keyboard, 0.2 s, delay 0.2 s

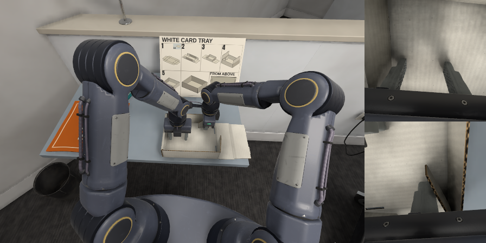R 112 668 451, 0 100 0, 5 0 100, 0. L -18 679 401, 0 100 0, 100 0 -4, 60. Base. Camera 694, 0 81 59, 100 0 0

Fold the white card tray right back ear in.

R> d20 s6
